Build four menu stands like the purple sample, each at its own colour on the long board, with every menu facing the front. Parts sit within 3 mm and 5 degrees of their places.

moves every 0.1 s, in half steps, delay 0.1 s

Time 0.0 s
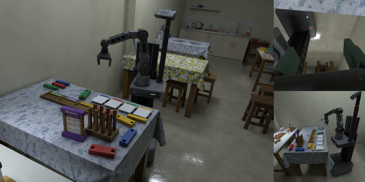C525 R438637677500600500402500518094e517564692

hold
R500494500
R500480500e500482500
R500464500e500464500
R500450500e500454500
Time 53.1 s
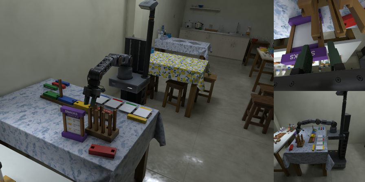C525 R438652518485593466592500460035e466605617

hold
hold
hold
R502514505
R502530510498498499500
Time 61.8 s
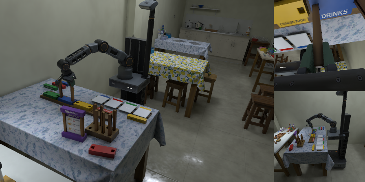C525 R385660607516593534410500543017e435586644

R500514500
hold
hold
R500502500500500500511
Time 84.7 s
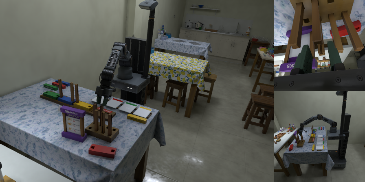C525 R455655528485593465592500460034e474583625

R500550500500498500500
R500536500500498500466
R500520500
R500512500
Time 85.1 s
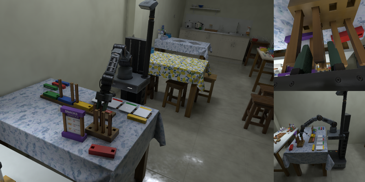C525 R455665528486593465592500461034e474587623

hold
hold
hold
hold
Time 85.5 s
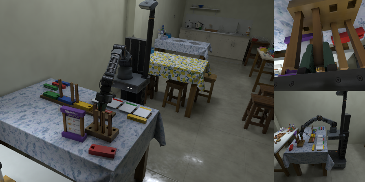C525 R455666528486593465592500461018e474587622

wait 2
R500482500
R500464500
R500438500
R500424500500502500500
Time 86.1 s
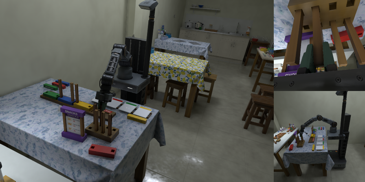C525 R455662528486593465592500461017e474586623

R499418502500512500500
R499420506500522500500
R502414512500530500500
R503414523500536500500
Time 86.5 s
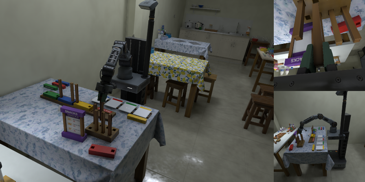C525 R455644529482593467587499451017e476579628

R509420541500540500500
R514434560502542501500
R517458577502540501500
R520480587500540500500
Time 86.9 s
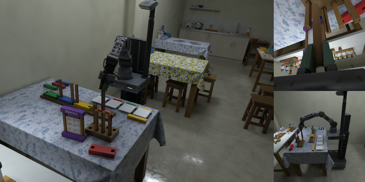C525 R457630537474593472572499431017e478571633

R521504594500540500500
R518520595502542501500
R507532592502542501500
R490536589503542499500
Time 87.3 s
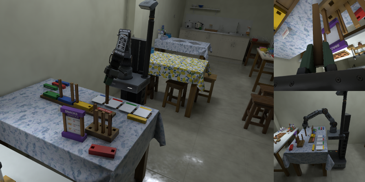C525 R460629555467592480549499413017e482560646

R466540581503540499500
R447540569500540500500
R435540557500540500500
R425538549502540501500
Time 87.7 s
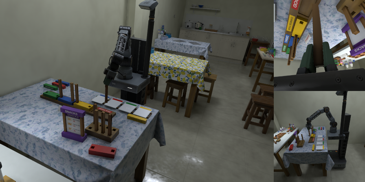C525 R455637572463593491522499402017e481556653

R418538539502540501500
R415536531500542500500
R413532526500542500500
R413530522500540500500
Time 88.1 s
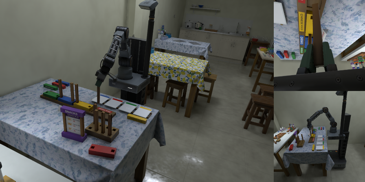C525 R438645581463593503492500400017e475558651

R415528516500538500500
R421526512500534500500
R440518507500526500500
R464512504502516501500
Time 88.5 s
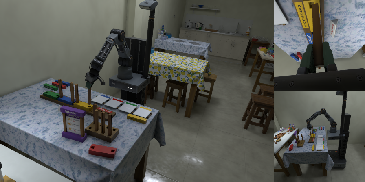C525 R420651584465593513465500406017e466563646

R484504502501508503500
hold
hold
hold
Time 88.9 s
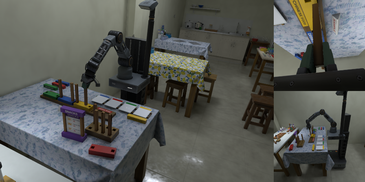C525 R415652585466593517457500410017e463566644

R512500507
R522502514499500497500
R528506516
R526510515
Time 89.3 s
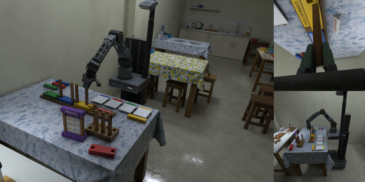C525 R417652586466593516457500410017e464564645

R516514509
R507516505
R502520501
R500520500
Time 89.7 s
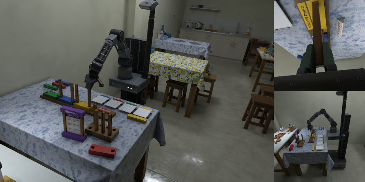C525 R421655588467593516457500410017e465563646

R500522500
R500524500
R502526501
R500524500498500499500
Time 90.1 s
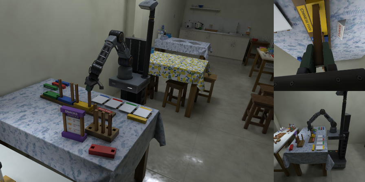C525 R421660588467593516457500410017e465565644

R500514500
hold
hold
R500502500500500500511
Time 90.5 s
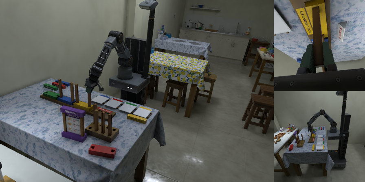C525 R421663588466593516457500410018e464566643

R500500500
hold
hold
hold
hold
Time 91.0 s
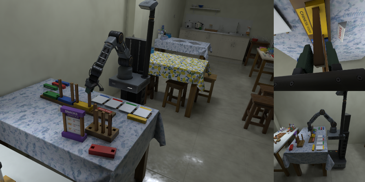C525 R421663588466593516457500410029e464566643

hold
hold
R500482500
R500462500
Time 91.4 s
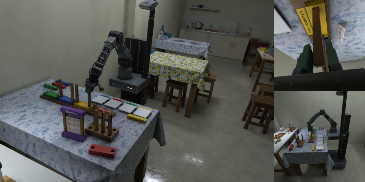C525 R421662588467593516457500410029e464566643

R501434498
R507416494498502499500
R539420480490514498500
R574434464484526496500
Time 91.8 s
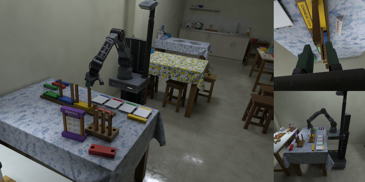C525 R422648588467593515456499410029e467562647

R594450457481532494500
R592462463483530495500
R570474473487524495500
R546486483492516494500
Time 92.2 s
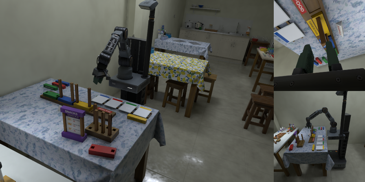C525 R441638580473596509438490422029e473558650

R521494492
R507498499
R500500500
R500500500500500500500
hold
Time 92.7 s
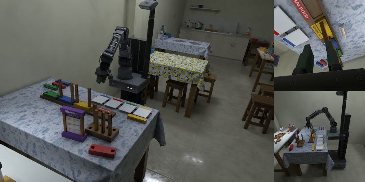C525 R445637578475597508434489426029e475558651

B499500498
B497500495
B494500490
B492500486
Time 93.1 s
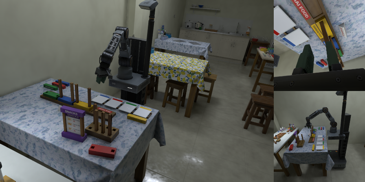C525 R444637579475597508433489426029e475558651

B490500482
B488500478
R498500499 B485500474
R497500501 B483500471
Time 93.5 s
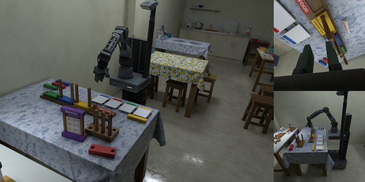C525 R439637586476597509429489430029e474558656

B481501468
B478501463
B476501460
B474501457
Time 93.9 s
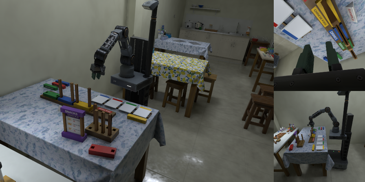C525 R432637599477597512423489437029e474558664

B472501453
B470501450
B469502447
B467502443
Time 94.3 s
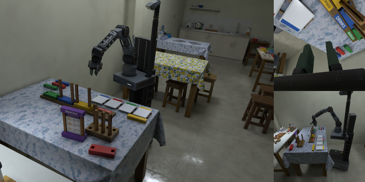C525 R424637619479597515415489448029e474558677

B465502440
R500500502 B463502439
B461503435
B459503432
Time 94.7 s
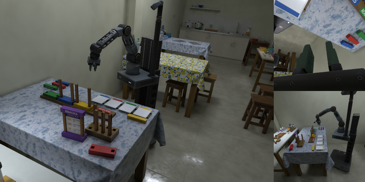C525 R417637645482597518407489464029e477558693

B458503431
B457503429
B456503426
B454504424
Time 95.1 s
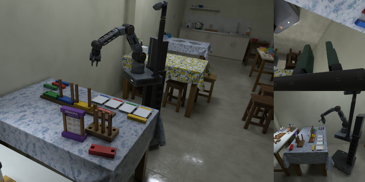C525 R416637677486597522402489484029e484558711

R500500500 B452504420
B452504419
B451504419
R500500500 B450504416
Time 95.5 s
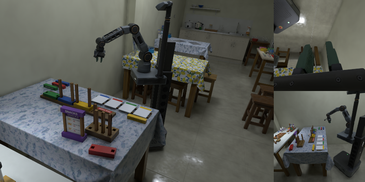C525 R424637717492597525401489511029e500558733

B449505415
B448505413
B447505412
B448505415
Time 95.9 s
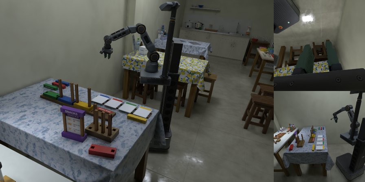C525 R439637748498597526406489533029e514558745

B447505412
B447505412
B446505410
B446505409
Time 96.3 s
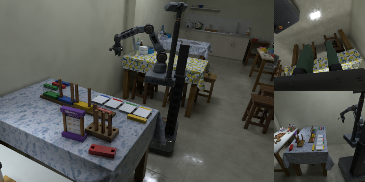C525 R468637782505597525420489559029e543558758

B447505410
B446506410
B447506412
B446505413
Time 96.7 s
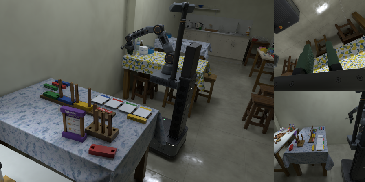C525 R498637803511597523436489576029e561558762

B448505416
B449505416
B448505414
B449505419
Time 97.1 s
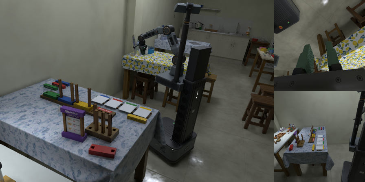C525 R541637818518597519461489591029e593558759

B450505420
B451505421
B452504424
B453504427
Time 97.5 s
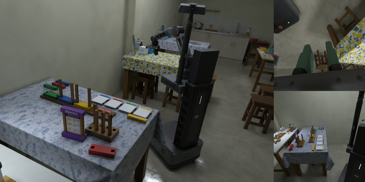C525 R574637820521597515482489598029e610558753

B453504427
B456504430
R498500501 B457503434
B458503435
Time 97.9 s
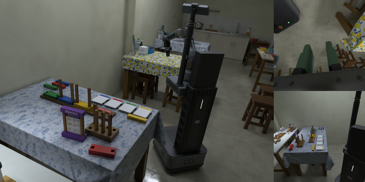C525 R609637815524597509505489599029e628558741

B459503437
B461503439
B462502442
B464502446
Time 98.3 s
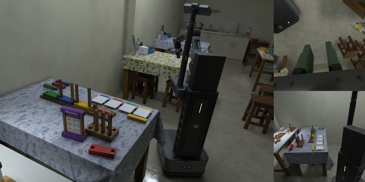C525 R638637803526597504525489596029e642558727

B466502448
B468502450
B470501454
B471501458
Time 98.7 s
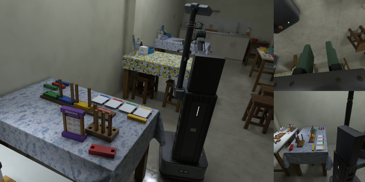C525 R662637788526597500543489590029e653558710

R497500500 B473501460
B475501462
B478500467
B479500469
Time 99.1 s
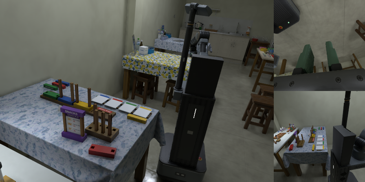C525 R674637776526597497552489585029e656558701

B481500471
B484500473
B486500476
B488500479
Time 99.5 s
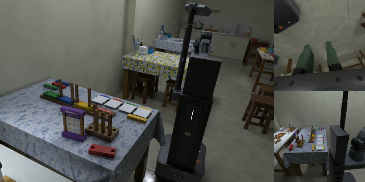C525 R682637767525597495559489580029e658558693

B490500483
R497500501 B493500486
R499500502 B495500489
B497500493
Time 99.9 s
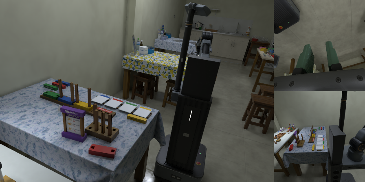C525 R686637761525597494562489577029e659558688

hold
hold
hold
B497500502
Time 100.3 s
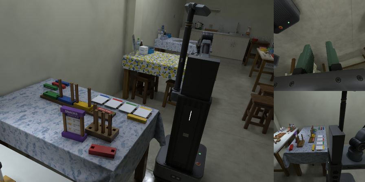C525 R687637761525597493563489577029e660558687

B489500507
B476500516
B462499526
R497498496 B450498536
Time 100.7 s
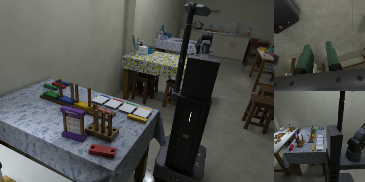C525 R683637756525597493562489578029e657558683

B442497540
B436497542
R498498496 B435497541
B437497540
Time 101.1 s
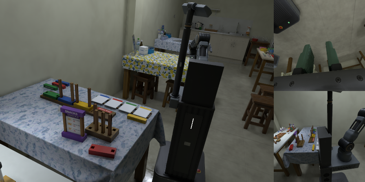C525 R659637736526597497553489584029e644558662

B442497537
R502500501 B450497531
B460498523
B472499514
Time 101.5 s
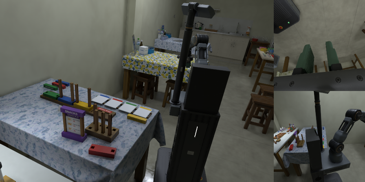C525 R640637715526597500543489589029e632558639

R505502504 B486499505
B494499500
R502502504 B492499499
B482499499
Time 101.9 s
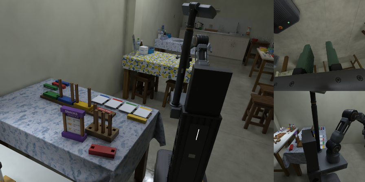C525 R638637710526597500542489590029e629558631

B473499499
B465499498
B458499497
B450499497
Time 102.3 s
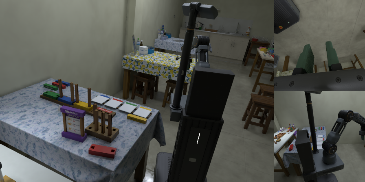C525 R635637698526597500541489590029e627558622

B445499497
B439500496
B435500496
B431500497
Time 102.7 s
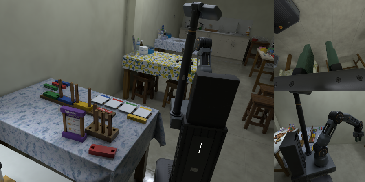C525 R632637674526597500542489590029e624558599

B429500498
B426500497
B426500497
B426500497
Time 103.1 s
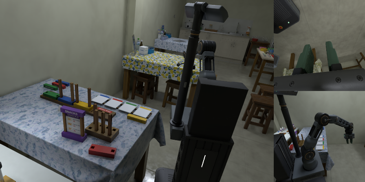C525 R627637644526597500542489590029e620558570

B428500497
B430501497
B433501498
B439501499
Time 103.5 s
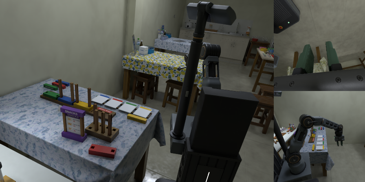C525 R623637614526597500542489590029e615558540

B442500501
B449500500
B456500500
B463501499
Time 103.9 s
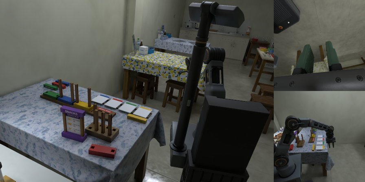C525 R619637589526597500542489590029e611558511

B471500499
B479500500
B488500502
hold
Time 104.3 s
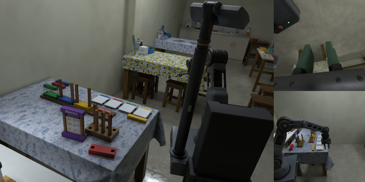C525 R618637580526597500543489590029e609558503

B501500506
B505500514
B508501524
R497500500 B511501533
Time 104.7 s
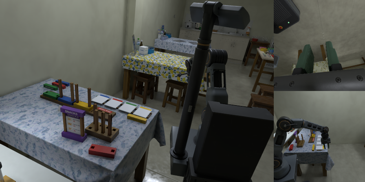C525 R616637581526597500541489591029e609558503

B514501540
B517501546
B519501553
R499500501 B521502560
